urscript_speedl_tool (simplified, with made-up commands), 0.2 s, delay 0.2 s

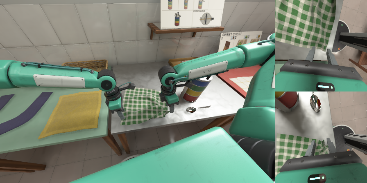R 182 439 288, 26 96 -13, 14 -17 -98, 40. L -81 435 248, 20 97 -16, 13 -19 -97, 40. Base. Camera 494, 0 73 68, 100 0 0

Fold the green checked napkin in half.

right: speedl(in_tool([0.029, 0.019, -0.110, 0.00, 0.00, 0.00]), a=5)
right: rq_move(162)
left: speedl(in_tool([0.016, 0.020, -0.107, 0.00, 0.00, 0.00]), a=5)
left: rq_move(161)
set_base([0.000, 0.000, 0.00])
